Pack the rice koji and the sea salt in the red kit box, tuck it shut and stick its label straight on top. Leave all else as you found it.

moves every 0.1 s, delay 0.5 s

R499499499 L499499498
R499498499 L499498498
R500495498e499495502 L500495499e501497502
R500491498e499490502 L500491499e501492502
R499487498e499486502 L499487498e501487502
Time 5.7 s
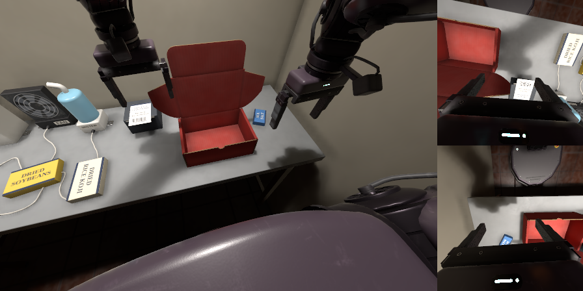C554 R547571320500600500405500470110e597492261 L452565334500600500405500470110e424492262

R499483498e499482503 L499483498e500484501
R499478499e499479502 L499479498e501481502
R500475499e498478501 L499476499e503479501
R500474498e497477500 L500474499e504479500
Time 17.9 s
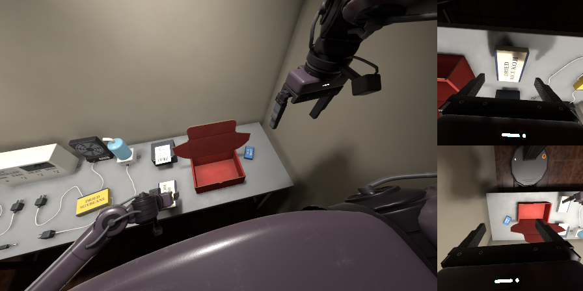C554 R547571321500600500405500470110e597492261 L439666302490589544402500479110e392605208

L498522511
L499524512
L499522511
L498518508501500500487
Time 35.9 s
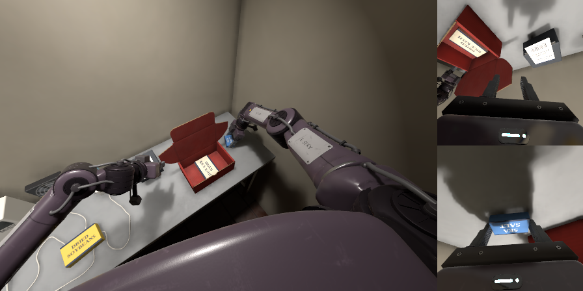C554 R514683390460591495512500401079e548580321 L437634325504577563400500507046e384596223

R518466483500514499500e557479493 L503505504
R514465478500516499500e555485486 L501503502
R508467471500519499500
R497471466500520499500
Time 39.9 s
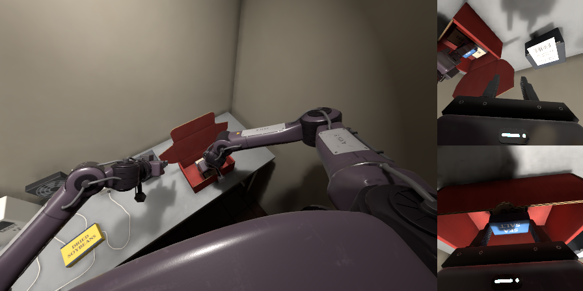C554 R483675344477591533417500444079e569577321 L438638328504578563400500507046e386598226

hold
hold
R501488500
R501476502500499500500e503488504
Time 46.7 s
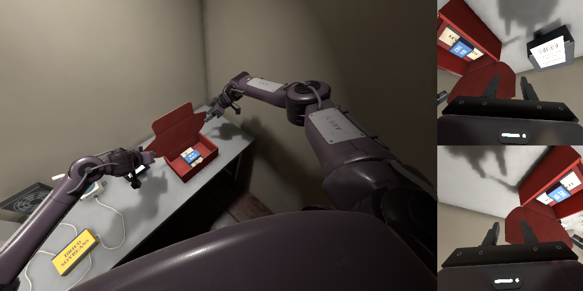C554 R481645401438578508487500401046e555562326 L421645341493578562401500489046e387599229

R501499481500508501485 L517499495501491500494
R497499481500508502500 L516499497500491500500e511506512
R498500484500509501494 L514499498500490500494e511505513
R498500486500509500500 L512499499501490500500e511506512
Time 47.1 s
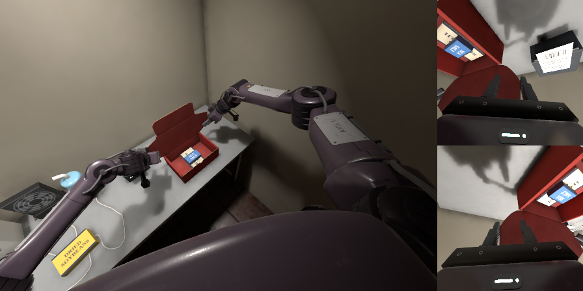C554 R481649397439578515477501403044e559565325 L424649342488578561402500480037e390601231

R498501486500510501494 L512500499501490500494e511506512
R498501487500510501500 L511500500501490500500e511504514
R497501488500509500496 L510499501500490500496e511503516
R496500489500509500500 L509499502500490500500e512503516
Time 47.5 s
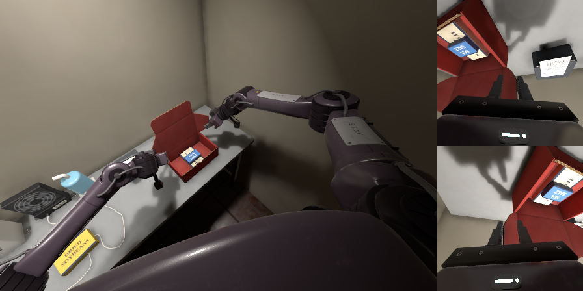C554 R483649391441577524464501407024e571566323 L430649340479578559406500466025e394605233

R496500490499509501500 L508499502501490500500e511503515
R497501492500509501500 L507499501501491500500
R497501493500509500500 L506499502500492501500
R496500492500508500500 L506499502501492501500
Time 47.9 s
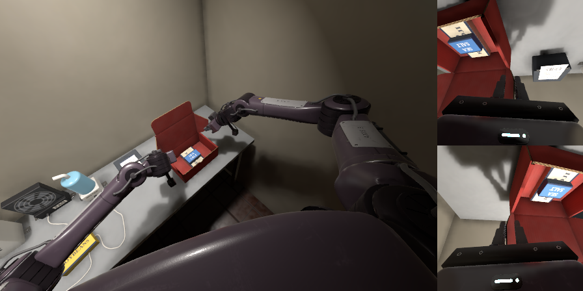C554 R483649386445577533449501414015e577568321 L435649340469577556412500452015e398607237

R495500493500507501497 L505499502501492500497
R496500494501508501500 L504499502500492500500
R496499494501508500500e494501502 L505499502501492500500
R497500494500507500500 L505500502501493500500
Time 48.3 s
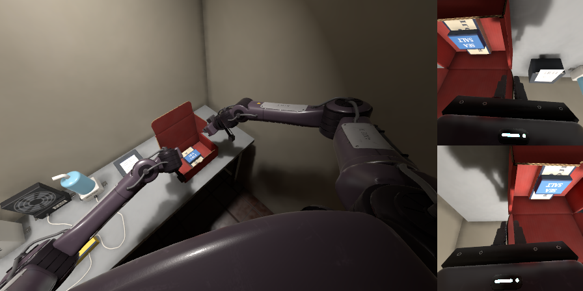C554 R482649383450576541438501422015e579569319 L439649341461577551420500440015e402608243

R497500495500505500500 L503500501500494500500
R498499496500503500500 L502499500
R499499498
hold
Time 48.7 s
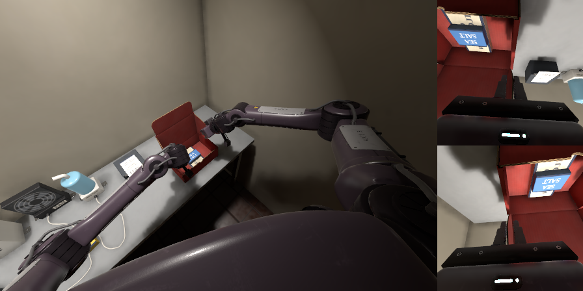C554 R480649380455576547428500430015e578571319 L441649343455576546429500430012e407609248

R499499498500500500488 L500499498501500500488
hold
R500499499
hold
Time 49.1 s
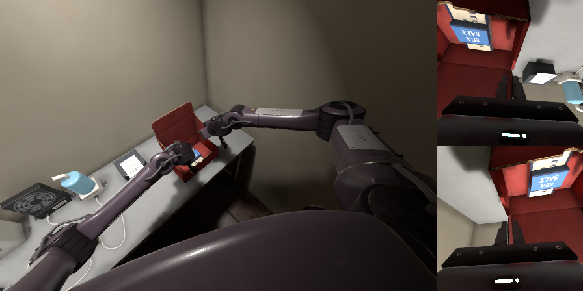C554 R479649379458576550424500435012e577571319 L442649343451576543434500425012e410609251

hold
L500499499500500500500
hold
hold
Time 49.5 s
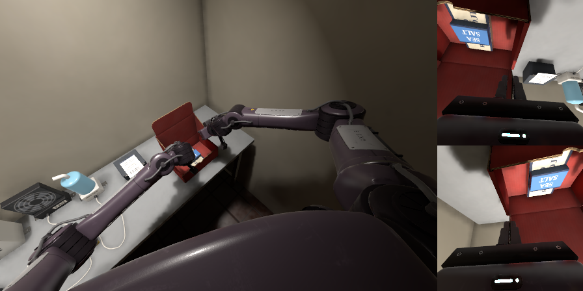C554 R479649379458576550424500435002e577571320 L442649343451576544434501425005e409608252

hold
hold
R500499500
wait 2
R501502498504501503500 L501502497503500503500
R502505496507501506500 L502505495507500506500
R504506495508500508500 L503506495508500508500
R504507495508500508500 L503507495508499508500
R503507495509500508500 L502507495509499508500
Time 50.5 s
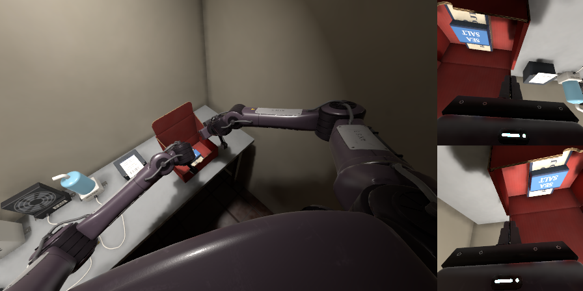C554 R479649379458576549424500435002e577571320 L442649343451576544434500425002e410609252

R503507496509500508500 L502507496509500508500
R503508497509500508500 L502508496509500508500
R503508497509500508500e497512496 L502508496509500508500
R502508497508500507500 L501508495509500508500
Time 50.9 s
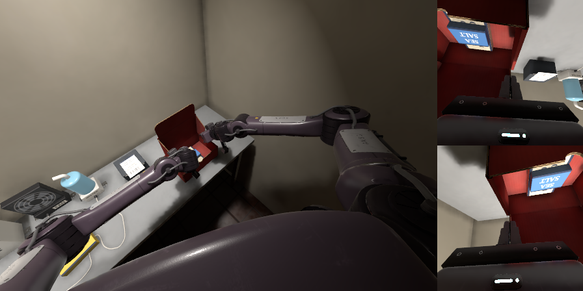C554 R480651378452568556424499435002e581574317 L444651342446568550433501426002e406603256

R502508498508500507500 L501508496508500508500
R502508498509499506500 L500508496508501509500
R502507499509499505500 L500508496508502508500
R501506499507500504500 L500506496506501506500
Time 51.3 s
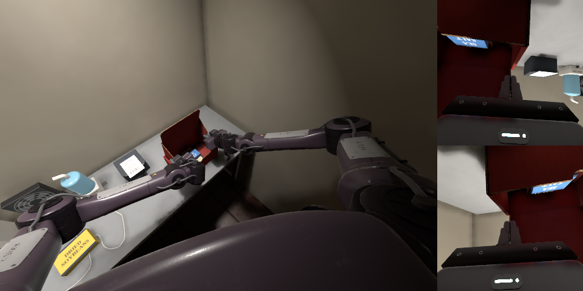C554 R481655377443552564424497435002e585580313 L445655341438553558433502426002e406595266

R500504499505500503500 L500504497505500505500
L500502497
R500500499
L500500497501500500500
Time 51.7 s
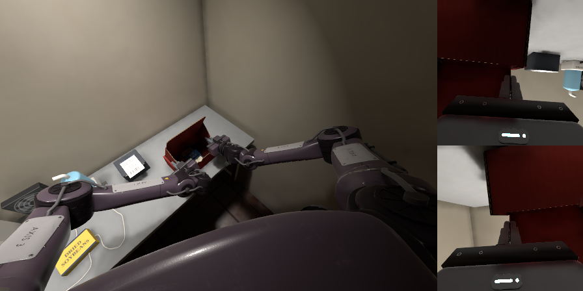C554 R482659376436535569426497433002e583586310 L445658340433536565431502427002e412591273

hold
hold
R500500499500501499520
hold
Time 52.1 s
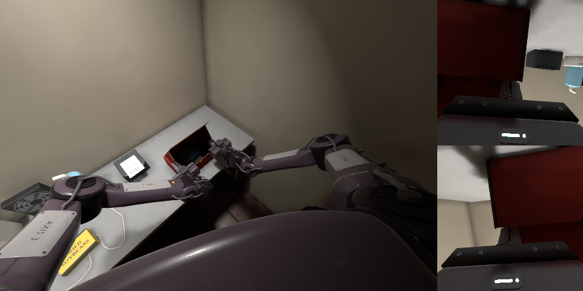C554 R483661376433525570427498431002e580591308 L445660339431526568430501428002e417591276

L500499498
hold
hold
hold
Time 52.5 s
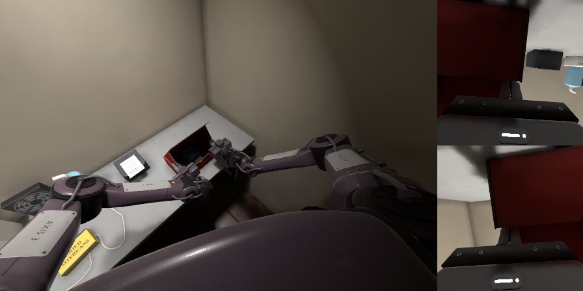C554 R483661376433525570427498431002e580591309 L445661339431526568430501429002e417591276

R500498498
R507495491
R514492484
R515486485500498498500
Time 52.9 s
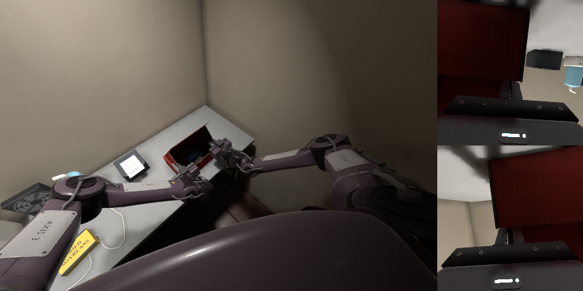C554 R483661376434525570427498432017e580591308 L445661339431526568430501428002e417591276

R514478490500496496500e521477502
R512467493501493493500e525466502
R509458492502489490500e529460498
R506451491503486487500e530456494
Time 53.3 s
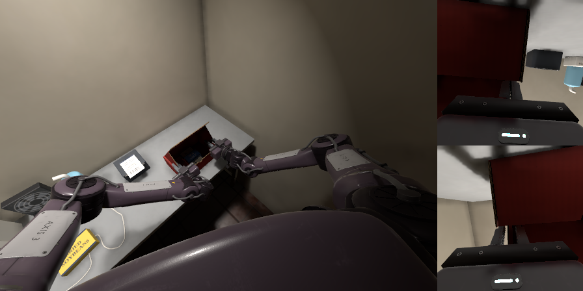C554 R485660375434525571427499432022e582590308 L445661339431526568430501428002e417591275

R504450489503485485500
R502450488503483483500
R500452489503482481510
R497456490503482480500
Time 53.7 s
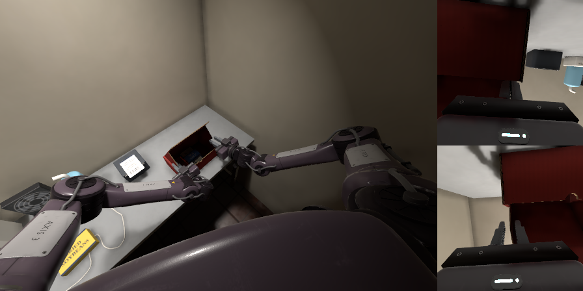C554 R491651370432529567431503428022e592580307 L445660339431526567430501428002e417591276

R494462491503482480523
R489468493503481480500
R485474495504481480519e477475523
R480479497504482480500e467474529
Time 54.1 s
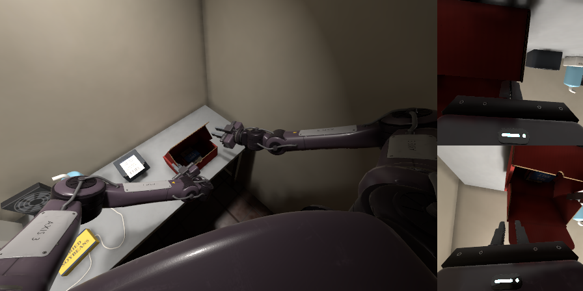C554 R493630366426542552451520415022e605562303 L445661339431526567430501428002e416591276

R474483497504483480516e457476532
R468489497505483480500e448475532
R463495498505482480507e437474530
R460501499505482480500e430476525
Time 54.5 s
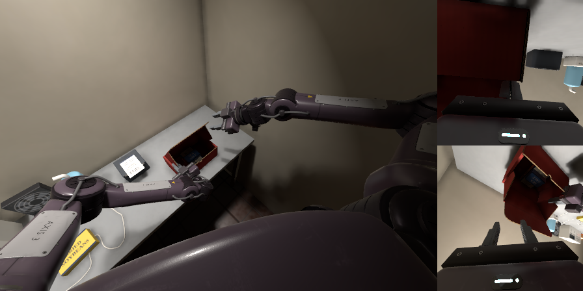C554 R491613363429562535485535407045e605551304 L445661339431526567430501428002e416591276

R460506499505483481500e428480517
R466509498505485484500
R476511498504487486500
R487510498503490489500
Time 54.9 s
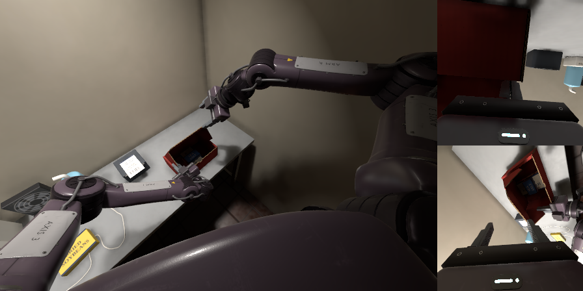C554 R481606362443579522522540411074e588540316 L445661339431526567430501428002e416591275

R494508498502493492500
R498504499
R500501499501499499500
hold
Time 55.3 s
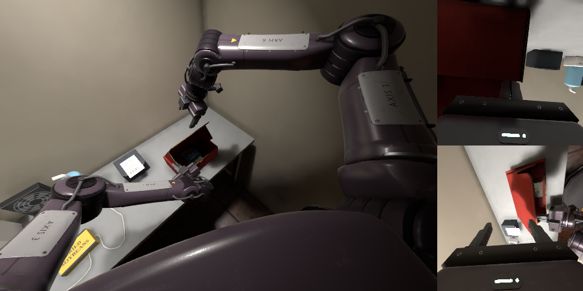C554 R465608362463592516555535424080e559531324 L446660339431526568430501428002e417591276

hold
R503510495500500501500
R507520491
R511523487501500501500
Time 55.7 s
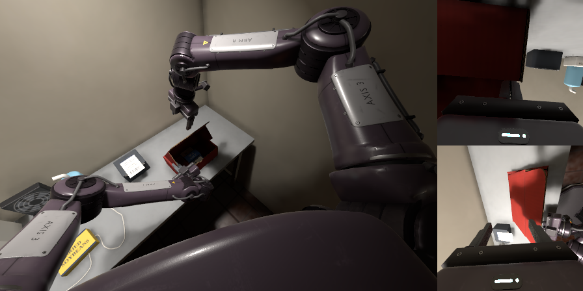C554 R461612362473595515567529432080e547529324 L446660339431526568430501428002e417591276

R513522486
R513525486
R510528488
R506531493499500500500e499515503
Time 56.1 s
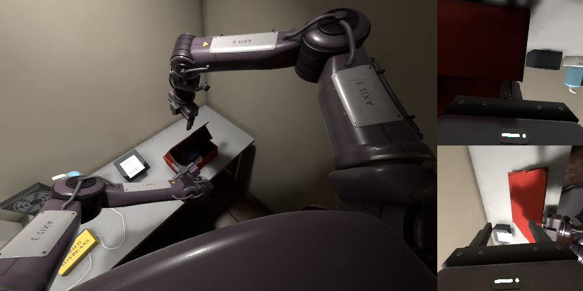C554 R461614361473595515567530432080e548530324 L446660339431526568430501428002e417591276

R501531498498500499500e490515503
R498527501497500497500e482512502
R496522502496500495500
R496515503495500495500
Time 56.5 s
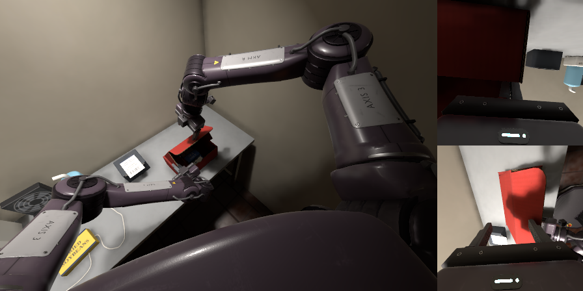C554 R466623356472595516567531433080e554535326 L445660339431525568430501428002e417591276

R498510501495500495500
R499508501496500495500
R498507501496500495500
R498507501495500496500
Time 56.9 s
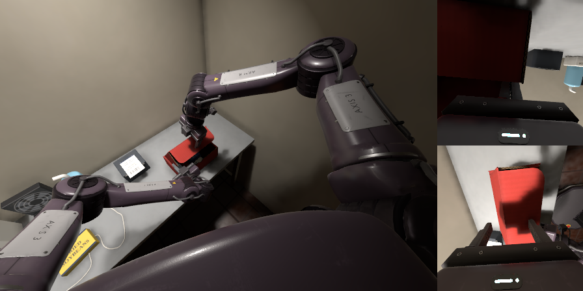C554 R466636356474596513568528432080e551540326 L446660339431525568430501428002e417591276

R498507501495500496500
R498507501496500496500
R498505501497500496500
hold
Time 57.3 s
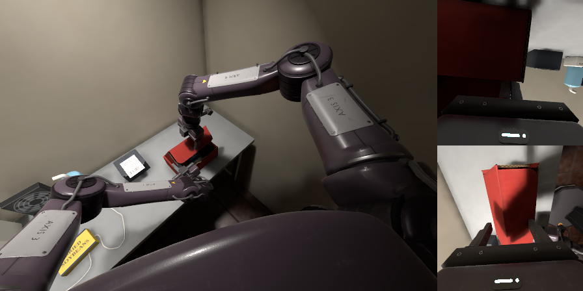C554 R465640357482598506569517430080e542543326 L446660339431526568430501429002e417591276

hold
R500500499
R500500499500500501480
hold
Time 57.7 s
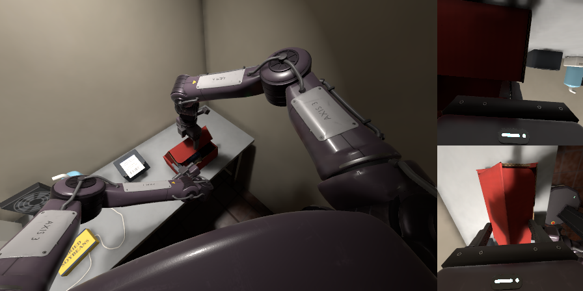C554 R464643358488599499570507429080e533545325 L446660339431526568430501428002e417591276

hold
hold
hold
hold
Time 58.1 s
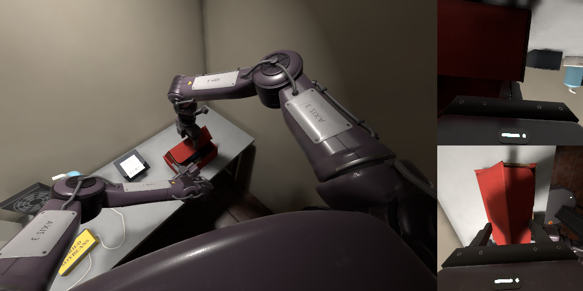C554 R464644358491600497571505429080e531545324 L445660339431526568430501428002e417591276

R500499499500500500497
hold
hold
hold
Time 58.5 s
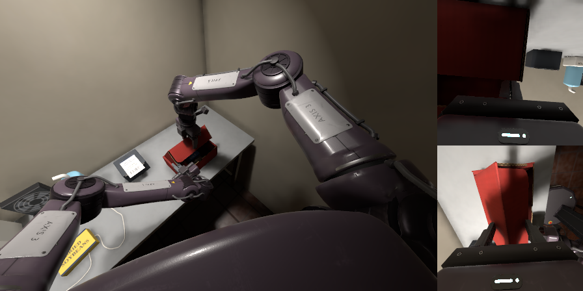C554 R464644358490599497571505429061e531546324 L445660339431526567431501428002e417591275

L501500499501501500514
hold
hold
L501499499
hold
